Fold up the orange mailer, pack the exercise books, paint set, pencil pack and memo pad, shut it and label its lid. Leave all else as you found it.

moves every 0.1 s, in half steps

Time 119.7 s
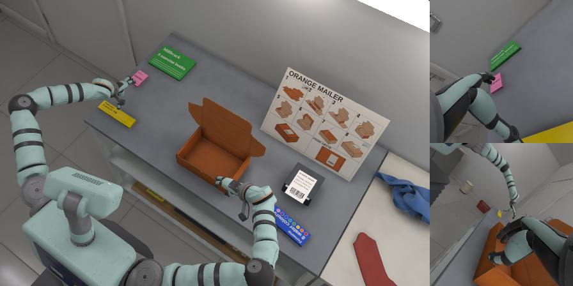C561 R508839391473594521428466560030t513518605i518561605m504560606e529779303 L407855504506600502468504405081t513531589i518390590m503390591e339786440

L464508553498466506500
L465506551498466506500
L474504538498474506500
L489500517
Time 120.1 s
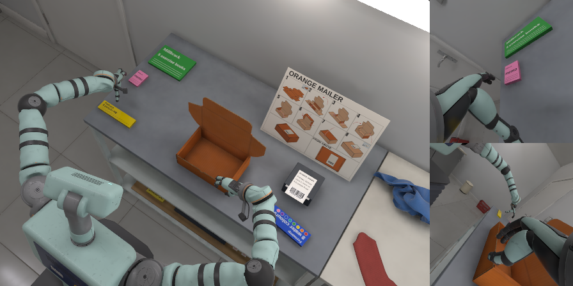C561 R508839391473594521428466560030t513518605i518561605m504560606e529779302 L399857515501600501491501400081t513531589i518390590m503390591e345788442

L497498501502498501500
hold
hold
B500502498
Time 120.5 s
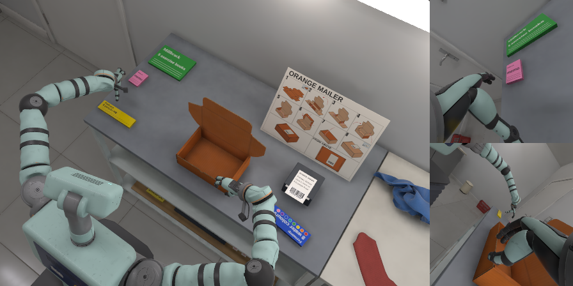C561 R508839391473594521428466560030t513518605i518561605m504560606e529779302 L399857516500600501492501400081t513531589i518390590m503390591e346788443

B501509492
B503520484
B504530476
B505538468
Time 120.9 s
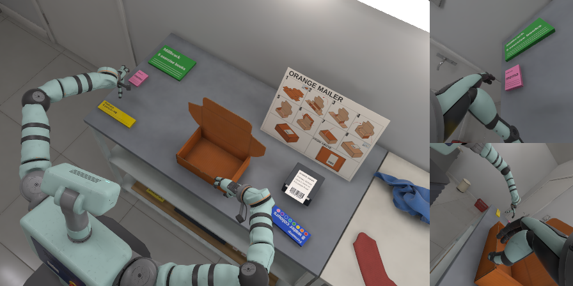C561 R506839390474594523431465563030t513518605i518561605m504560606e522779302 L403857520500600502488502401081t513531589i518390590m503390591e346788450

B507546461
B508554456
B509559452
B510562449
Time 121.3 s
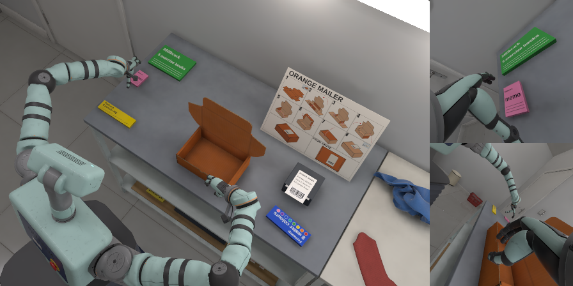C561 R498839392477594526440465572030t513518605i518561605m504560606e503779301 L413857534501600501474501403081t513531589i518390590m503390591e348788472

B511564447
B511564446
B510563447
B509560450
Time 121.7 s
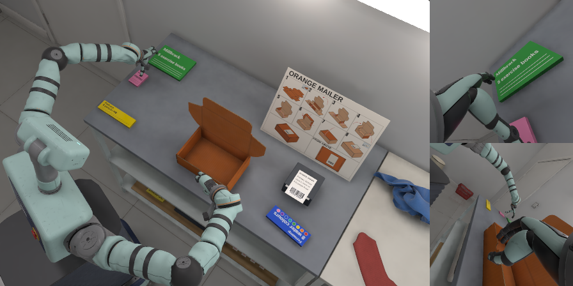C561 R489839395482594529452466581030t513518605i518561605m504560606e479779305 L429857550501600501459501409081t513531589i518390590m503390591e354788499

B509556454
B508550459
B506542465
B505534472
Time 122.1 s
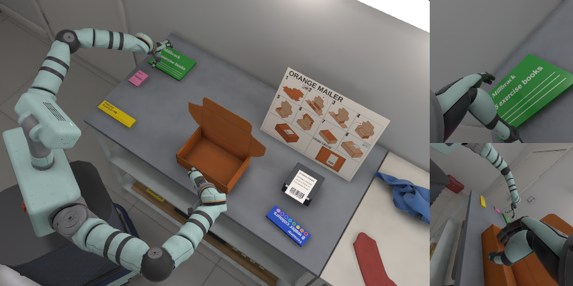C561 R482839398486594531463466586030t513518605i518561605m504560606e460779310 L443858560501600501447501415081t513531589i518390590m503390591e362788518

B504524480
B502514488
hold
L499492494
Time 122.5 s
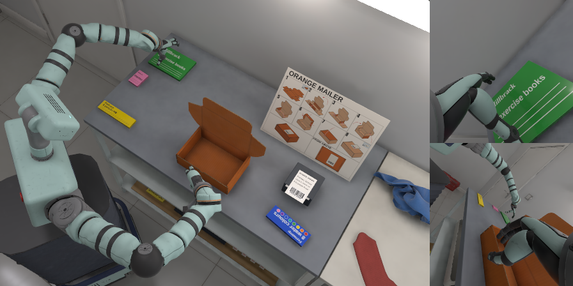C561 R480839399487594532467466588030t513518605i518561605m504560606e454779312 L448857562501600501444501417081t513531589i518390590m503390591e365788525

hold
hold
hold
Li504496498m500505506
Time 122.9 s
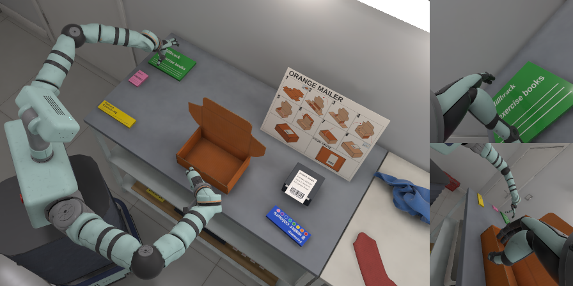C561 R480839399487594532467466588030t513518605i518561605m504560606e455779312 L448857562501600501444501417081t513531589i518390590m503390591e365788525

Li504492493
Li504492493m500504506
Li502494494m500499502
Lm500497501
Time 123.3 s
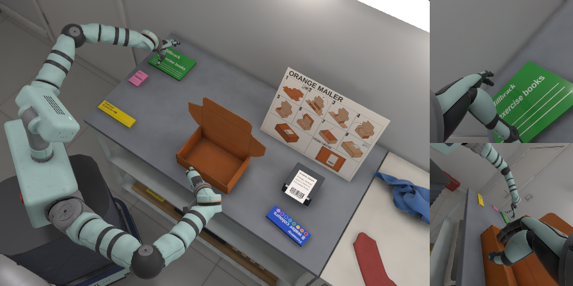C561 R480839399487594532467466588030t513518605i518561605m504560606e455779312 L448857562501600501444501417081t513531589i522381583m503393597e365788524

Lm500495499
Lm500495499
Lm500495498
Lm500495498
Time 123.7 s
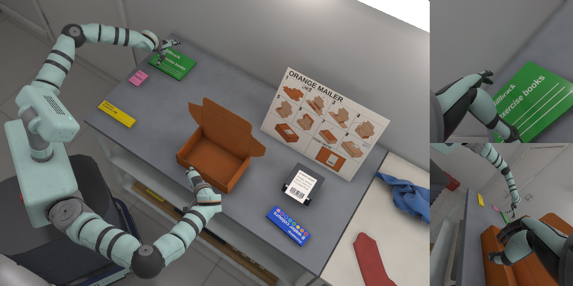C561 R480839399487594532467466588030t513518605i518561605m504560606e455779312 L448857562501600501444501417081t513531589i523380582m503386595e365788524

Lm500495498
Lm500496498
Lm500496498
Lm500496498
Lm500496498
Lm500496498
L499496497m500497498
hold
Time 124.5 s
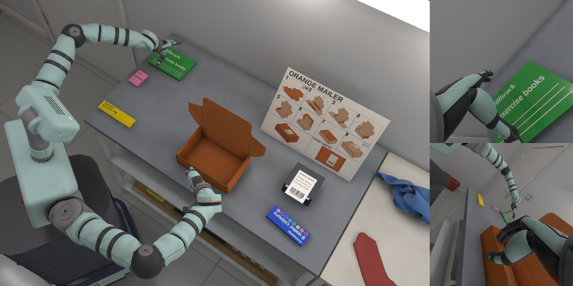C561 R480839399487594532467466588030t513518605i518561605m504560606e455779312 L448857562501600501444501417081t513531589i523380582m503376590e365788524

hold
hold
L509506497
L521518495500502500500
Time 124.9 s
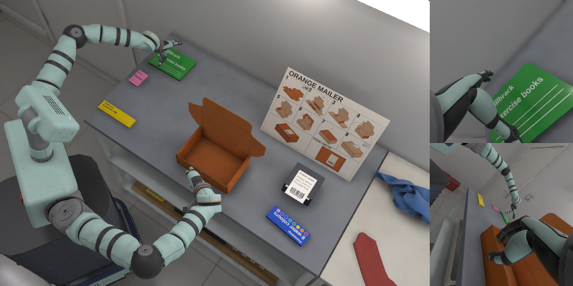C561 R480839399487594532467466588030t513518605i518561605m504560606e455779312 L450858561501600501444501417081t513531589i523380582m503375590e366789524

L513534495
L502544497
L498536499
L497524498
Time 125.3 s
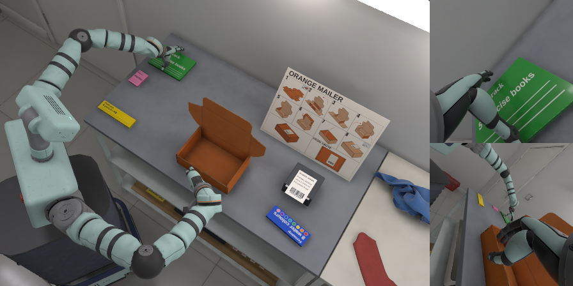C561 R480839399487594532467466588030t513518605i518561605m504560606e455779312 L451867561501600501443501418081t513531589i523380582m503375590e370793524

L497520498
L498516499
L498508499
hold
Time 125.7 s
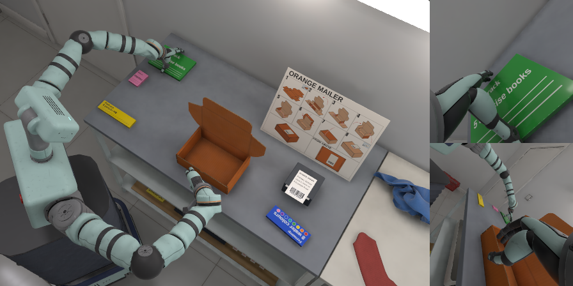C561 R480839399487594532467466588030t513518605i518561605m504560606e455779312 L451869561501600500443501418081t513532588i523380582m503375590e371795524

hold
hold
L501504503t500496504i495514511m500508503
L503504507m500518504
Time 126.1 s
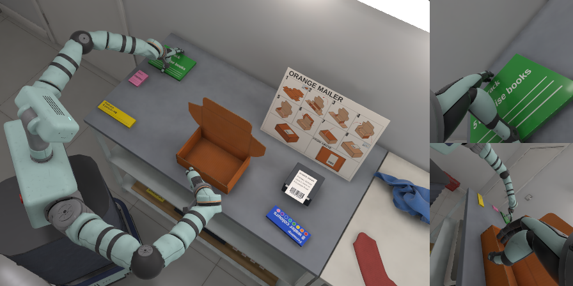C561 R480839399487594532467466588030t513518605i518561605m504560606e455779312 L451869561500600500443500418081t512532588i520387588m503380593e371796523

Lt500495505
L499506504504500498500t499494505i498506504
Lt500496503i499503502m500511505
Lt501491507i499507505m500513507
Lt501484511i499512507m500516507
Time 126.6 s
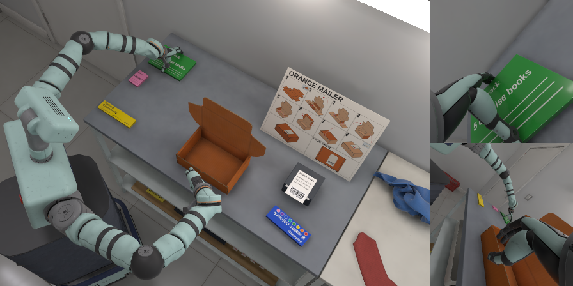C561 R480839399487594532467466588030t513518605i518561605m504560606e455779312 L451869561501600500443501418081t512532588i518390590m503391595e371796523

Lt500480513i499515508m500517507
L499508497t500482512i499512507m500516506
L511508476t500484511i499511506m501515505
L522508452t501485510i499510506m501514505
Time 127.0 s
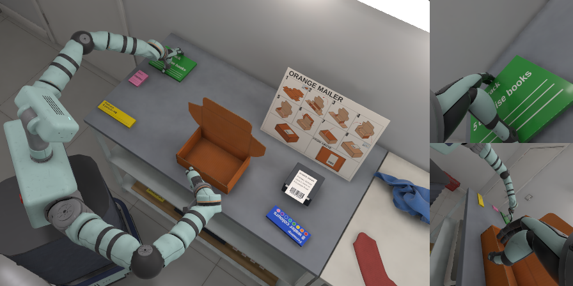C561 R480839399487594532467466588030t513518605i518561605m504560606e455779312 L453869558501600500443501418081t510531589i518391591m502392595e372796523

L529508440t503489507i500507504m501513504e532494485
L532508435t505493505i500505503m501511504e536496483
L528508434t505496503i500503502m501510504
L519506433501504498500
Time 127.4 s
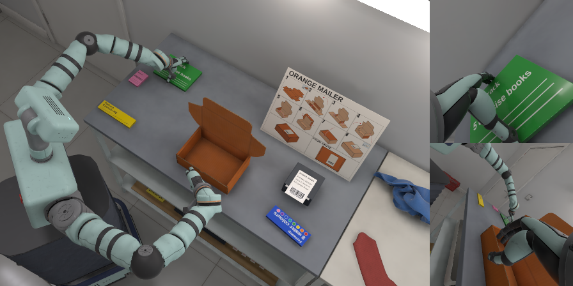C561 R480839399487594532467466588030t513518605i518561605m504560606e455779312 L459869544501600500442501418081t511531588i518390590m503391595e377794520

L503506432501508498500
L494506431503510499500t501495505
L489506430503512499500
L485506432501512498500t500493506i500505504m501511505
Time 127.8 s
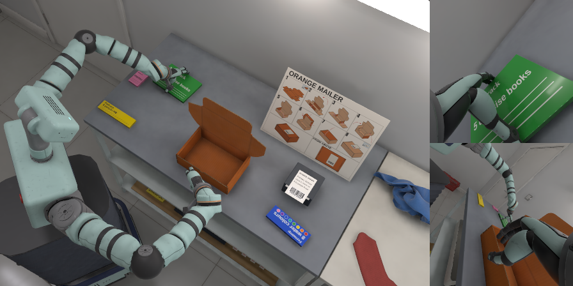C561 R480839399487594532467466588030t513518605i518561605m504560606e455779312 L458869530501600500436501424081t512531589i518390590m503391595e377791520

L485506432501512498500
L485506432501512498500t501496503i500504502m501511504e505494496
L485506432501514498500e509492494
L484506431503514499500e508498496
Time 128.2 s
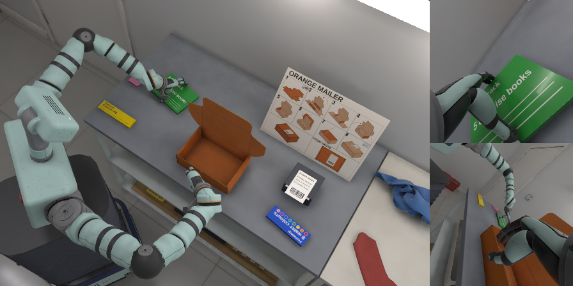C561 R480839399487594532467466588030t513518605i518561605m504560606e455779312 L456869515501600500428500431081t512531588i518390589m503391595e376788520

L484506431503512499500t500495504e509506497
L485506432502512497500i499505504e514502493
L485506429501512498500t500494505e514502493
L485506429501514498500t501493506i499506504m501512505e518504491
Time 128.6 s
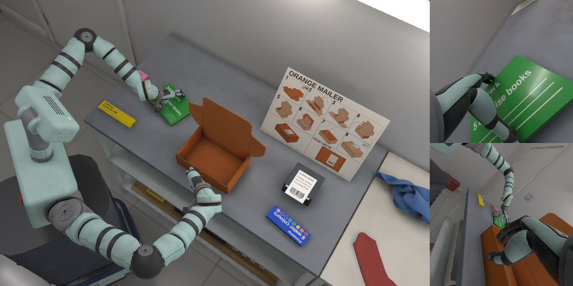C561 R480839399487594532467466588030t513518605i518561605m504560606e455779312 L453869500500600500422500438081t511531588i518390590m503391595e378787519

L485506432502514497500t501492506e517508492
L485506432501512498500i500507504e521508490
L485506432501512498500t502491507m501513505e522504488
L485506437501512498500t502490508i500507505
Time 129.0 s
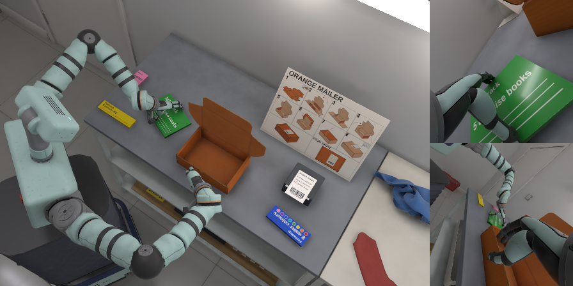C561 R480839399487594532467466588030t513518605i518561605m504560606e455779312 L450869486501600500416501446081t511531589i518390590m503391595e381787517

L489506459
L494506484502502497500t502488508i500508505m501514505
Lt502492506i500506504m501512505
L496506499501500498500t502496503i500503502m501510504
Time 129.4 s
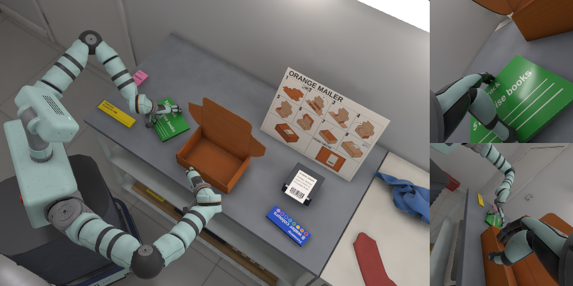C561 R480839399487594532467466588030t513518605i518561605m504560606e455779312 L449869483501600500415501448081t511531589i518390590m503391595e383787516

Lt502496504
L497506498
Lt501497503i500503502m500508504
Lt500499501i500501501m500503502
Lt500500499i500499500m500500499
Lm500499499
Li500501500
Lt501500500
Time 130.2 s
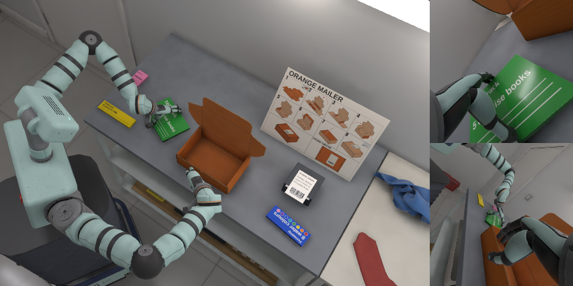C561 R480839399487594532467466588030t513518605i518561605m504560606e455779312 L449870483500600500415500448081t510531588i518388588m503388593e383787516

L497500501i500502501m501501500
L497480501
L498456499
L498442499m500501500
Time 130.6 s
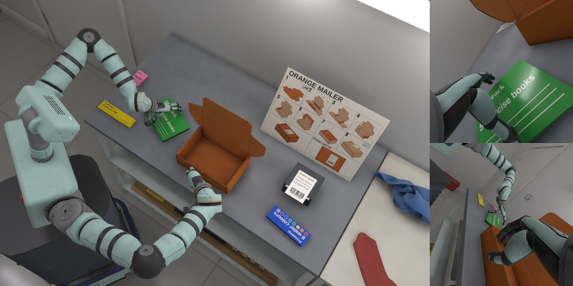C561 R481839399487594532467466588030t513518605i518561605m504560606e455779312 L449864483501600500415501448081t511531588i518389589m503389593e382785516

L497444501t501500500m500498496
L497466501m500499497
Lt501500501
L500496500t501500501m500501500
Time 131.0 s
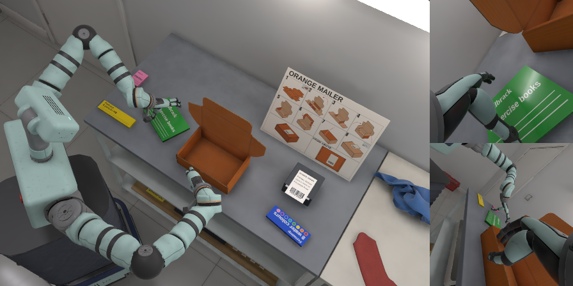C561 R480839399487594532467466588030t513518605i518561605m504560606e455779312 L449858483501600501415502448081t512531588i518390589m503388590e379780516

hold
R494496506t500498500i500502500m500503500 L496494502500502500500t501498503i500503503m500504503
R487494534498498499500t500492500i500508500m500508500 L493474510499514497500t500492507i500509507m500509507
R477494566495496497500t500487500i500513500m500513499 L493454517499528494500t500489509i500513509m500512509
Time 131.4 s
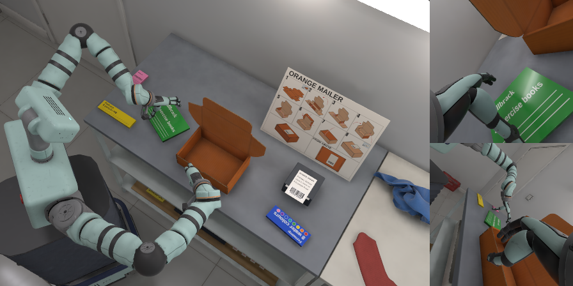C561 R479839404487594531465467588039t513514605i518565605m504565606e456778314 L449854484503600500411503454081t513527593i518395594m503394595e376780517

R471492582495494497500t500485500i500515500m500515499 L492462523500534493500t500490507i500513509m500512509
R470492584495494497500t500489500 L490478525502534494500i500512508m500512508e454498518
R471494582495494497500m500506500 L492490523501534496500t500496502i500511506m500512506
R472494580495494497500 L493496522498534496500t500496502i500513504m500513503
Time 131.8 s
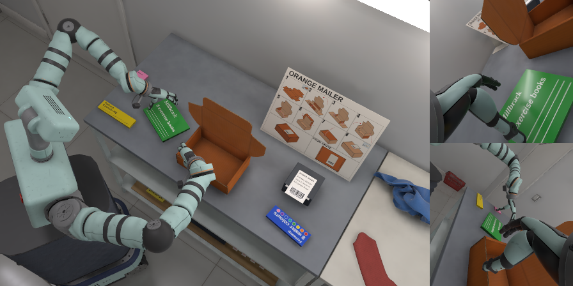C561 R473838423488596526460472587065t513501605i518578605m504578605e461775329 L448850489507600500402507480081t513518599i518410604m503409604e365779522

R472498580495494497500 L493500522499532494500t500495503i500513503m500512502
R472502580495496497500 L491502520499532494500t500493504m500506501
R474512579497496498500 L491502520501534496500t500493503i500505500m500506500
R474522574498494496500 L491504520501534496500t500490503
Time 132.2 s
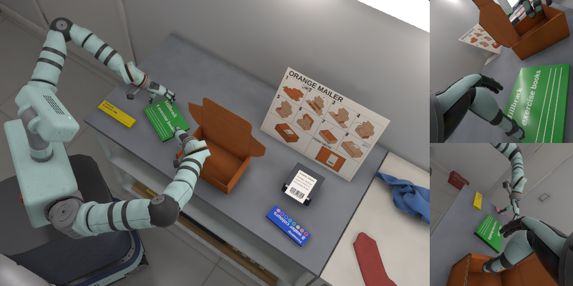C561 R467841441489597521456476586065t513500605i518578605m504578605e463774346 L446851494510599497401510505078t513510603i518421605m503419605e357781525

R475528573498496496500 L492504519499534494500t500488502i500501500
R475530573497496498500 L494504520499534494500t500491502i500505500m500504500
R475530573495494497500 L493504522501534496500t500498500i500500501m500501500
R475530573496496495500 L493504522502534494500t500498500i500501500m500501500
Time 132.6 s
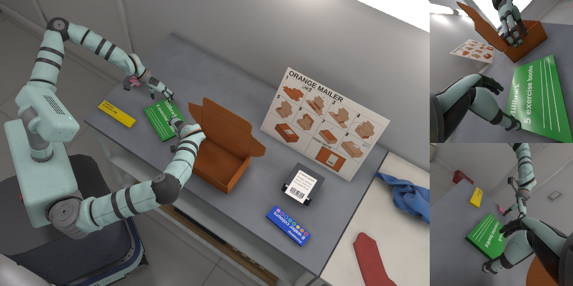C561 R462848457490598517452480585065t513500605i518578605m504578605e463779365 L445852499513599494406514531066t513502605i518423606m503423605e353781525

R475532573498496496500 L494502520502534494500i500497500m500499500
R477530566497496498500 L493502517501532496500m500499500
R486516539 L494500508498522496500
R496502509501500498500 L498498499499508497500
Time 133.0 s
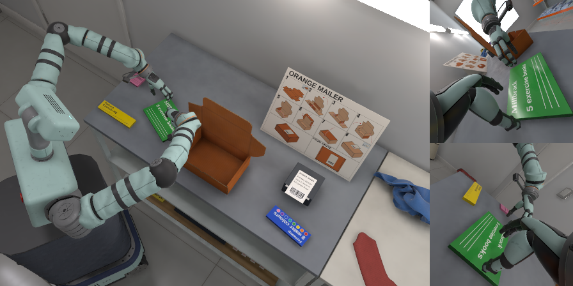C561 R458853469490599514449483585065t513500605i518578605m504578605e460784379 L444853503515598491414518548066t513500605i518421606m503422605e350789528

hold
hold
hold
hold
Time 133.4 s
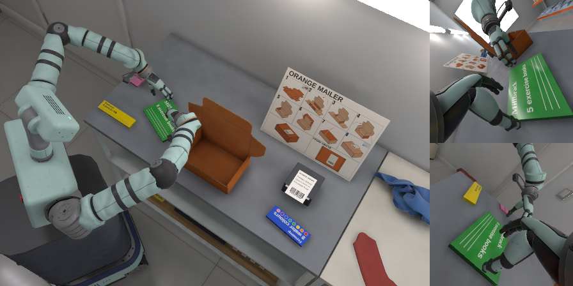C561 R458853469491599515449483584065t513500605i518578605m504578605e460784379 L445853503515598491414518548066t513500605i518421606m503422605e350789528

R501498498
hold
R501498496
hold
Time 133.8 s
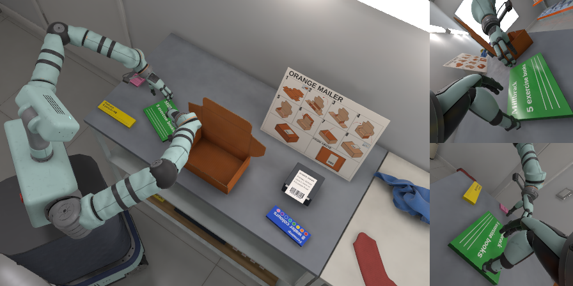C561 R459853469491599515449483584065t513500605i518578605m504578605e460784379 L445853503515598491414518548066t513500605i518421606m503422605e350789528

hold
hold
R497532498500498500500 L496530495500498500500
R496562499 L497562491e521524502
R497556501 L500556493
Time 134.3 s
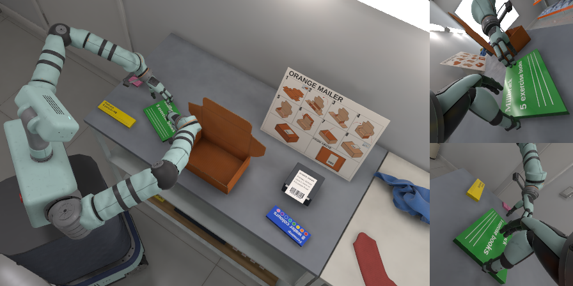C561 R458861469491599514449483584065t513500605i518578605m504578605e461790381 L444861502515598491413518547066t513500605i518421606m503422605e352792528

R497536501 L501534496
R493514503 L501514491
R489500505 L502502487
R489500509 L506502484t501499500
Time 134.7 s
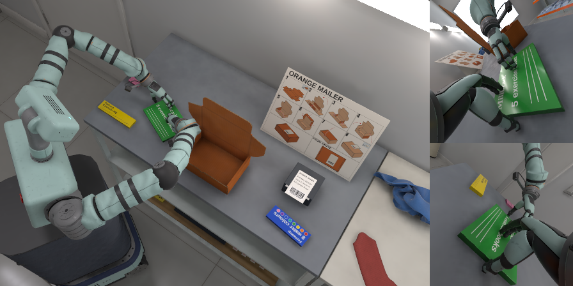C561 R457865470491599514448483584066t512499605i518578605m504578605e460793383 L445865501515598492413517547068t511502604i518421606m503422605e354794528

R493500510 L507502486
R496500507 L505500489t503497500
Rt500503500 Lm500501500
Rt500505500 Lt503492501i500503500m500502500
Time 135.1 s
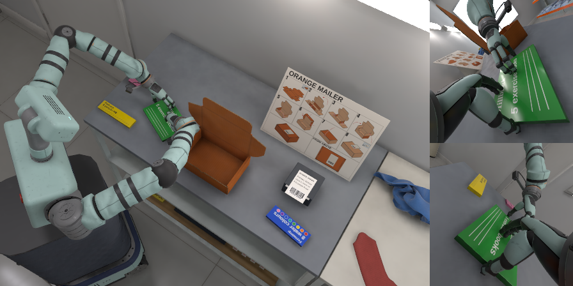C561 R456865472491599514449483584069t513496604i518578605m504578605e460793384 L446865499515599492413517547070t510504604i518421606m503422605e356793528

Rm500501500 Lt503488502i500506501m500503501
R499498497t499506500 Lt503489501i500504500m500503500
R498492499t499507501 L501492496t503490501
R498480499 L501482496t503491501
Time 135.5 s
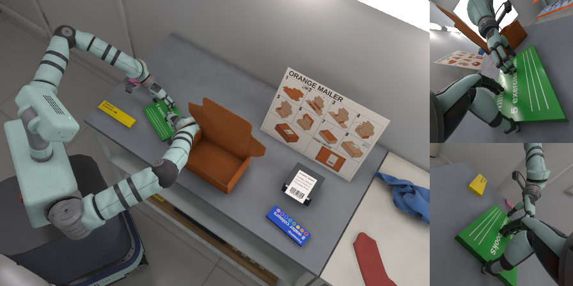C561 R456865472491599514449483584068t513498604i518578605m504579605e460793384 L446865499515598492414517547065t510502604i518425606m503424605e356793528

R496454499t499507501 L499458494t503494501i500499500
R493434500t500509501 L496434495t503496501i500498500
R487428501 L491426499i500497500m500499500
R482428505t500510501 L486428503t503496501e482472495
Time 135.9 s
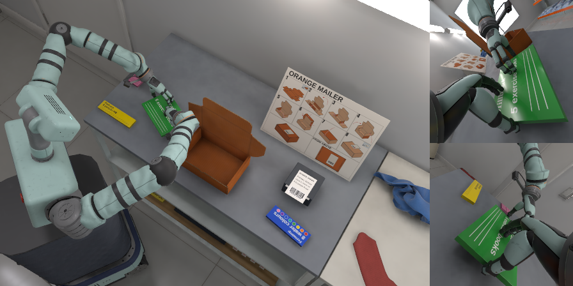C561 R456854472491599514449483584068t512498604i518578605m504579605e459785383 L445854500515598492414518547066t510503604i518424606m503425605e352788527

R471436512500502500500 L477436509500504500500t503496501
R458448520500506500500t500510501 L467446516500506500500t503496501i500498500m500497501
R446464524500508500500 L456464523500506500500t504495501
R438474528502508501500 L450476527500508500500t504493501m500498500
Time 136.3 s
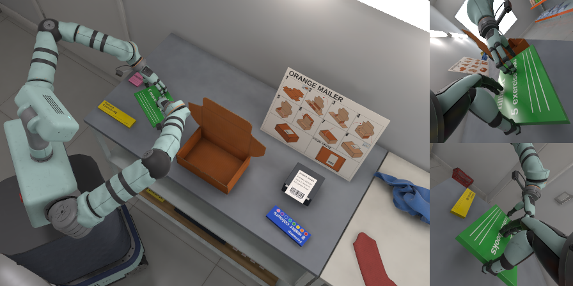C561 R448844476492599514452483586067t512499604i518578605m504579605e454776385 L438844504515598491415518550071t510505604i518422606m503422606e342785527

R435484529502508501500 L447484529499508502500t505492501
R439492526500508500500 L450490527499508502500t505491501
R460494516t501510500 L469494513t506490501
R485494504t501510501 Lt506490501
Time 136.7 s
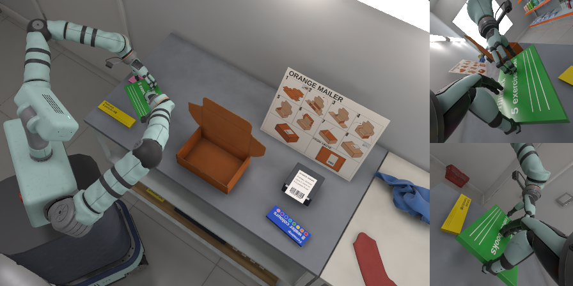C561 R436842482493599515457484589067t512499604i518578605m504579605e449771390 L428842510515598490418518555070t511504604i518421606m503421605e333785527

L500494493500500500500t506490501
L502494494t506489501
Rt501512501 Lt506489501
Rt501513501 Lt506489501
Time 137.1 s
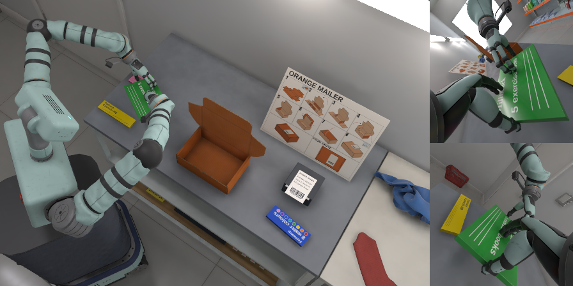C561 R436842482492599515457483589068t513498604i518578605m504579605e449771390 L428842510514598490418517555068t512502604i518421606m503421605e333785527

Lt506489501
Rt500514501 Lt506488501
B501498501
Lt506487501 B501496502
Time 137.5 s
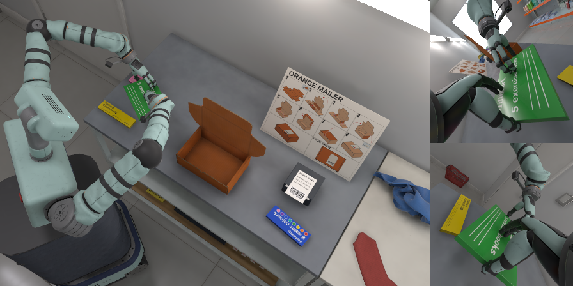C561 R436842482492599515456483588068t513498604i518578605m504579605e449771390 L428842511515598490418518555068t512502604i518421606m503421605e333785526

Rt500515500 B501495502
Lt506486501 B501494503
B502492504
Rt501515501 B502491504
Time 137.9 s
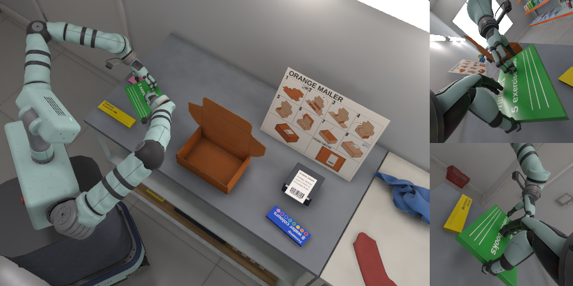C561 R437842480492599515456483588067t513499604i518578605m504579605e451771388 L429842509515598490418517554068t512502604i518421606m503421605e334785524

Lt506485501 B502491504
B502491504
Rt500516501 Lt507485501 B502490504
Lt507484501 B502490504
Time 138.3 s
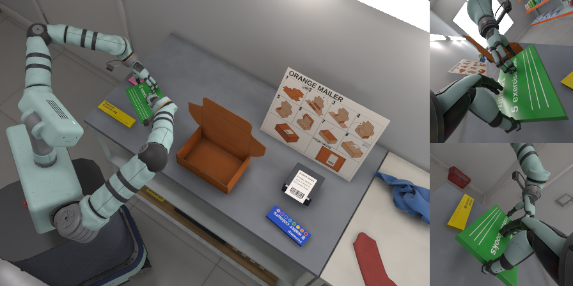C561 R439842478492599514455483588067t513499604i518578605m504579605e454771386 L430842507515598491417517553068t512502604i518421606m503421605e335785520

B502491505
B502491505
Rt501517501 Lt507484501 B502492504
B501493503
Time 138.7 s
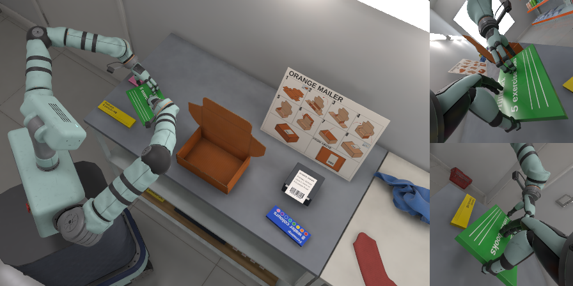C561 R440842476492599514453483587067t513498604i518578605m504579605e456771385 L431842505515599491416517552067t512501604i518421606m503421605e335785517

Rt501518500 B501494502
B501495502
Lt507484501
Rt501518500 B500499501
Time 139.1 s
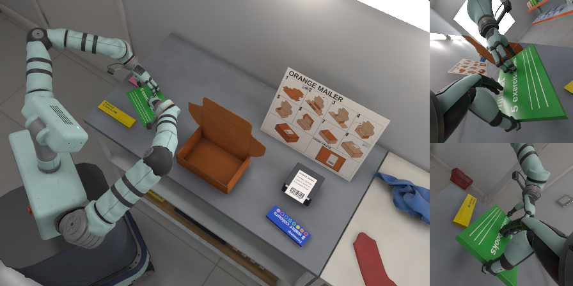C561 R441842475492599514453483587067t513499604i518578605m504579605e458771384 L431842503515599491416517552067t512501604i518421606m503421605e336785515

Rt501518500 B501494503
B504482508
Rt501519500 B508468515
B510457520
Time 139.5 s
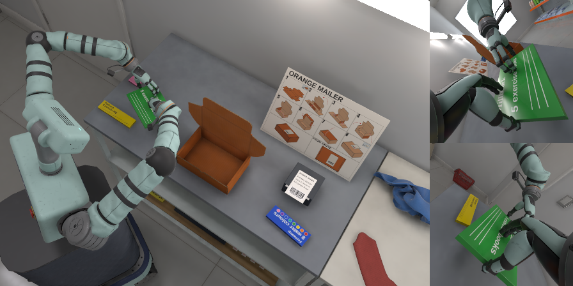C561 R443842472492599514450484585066t513499604i518578605m504579605e463771380 L432843501515598491415518549067t512501605i518421606m503421605e338785509

Lt508483500 B511452522
B511454521
Rt500519501 B509462518
Lt508483500 B505476512
